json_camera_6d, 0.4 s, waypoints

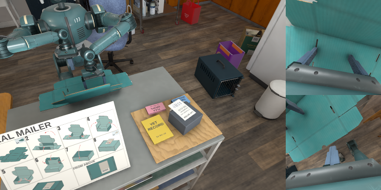R -443 -172 1130, 12 86 50, -99 13 2, 0. L -279 -48 1066, 6 80 60, -91 29 -30, 100. Base. Camera 757, 0 -69 -72
{"right": {"position": [-0.443, -0.172, 1.130], "rotation": [0.050, 0.496, -0.867, -0.991, 0.129, 0.017], "gripper": 0.000}, "left": {"position": [-0.279, -0.048, 1.066], "rotation": [0.411, 0.528, -0.744, -0.910, 0.288, -0.298], "gripper": 0.100}, "base": [0.000, 0.000, 0.000]}

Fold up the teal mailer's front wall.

{"right": {"position": [-0.442, -0.171, 1.130], "rotation": [0.050, 0.497, -0.866, -0.991, 0.131, 0.017], "gripper": 0.000}, "left": {"position": [-0.281, -0.035, 1.079], "rotation": [0.397, 0.530, -0.749, -0.916, 0.282, -0.286], "gripper": 0.100}, "base": [0.000, 0.000, 0.000]}
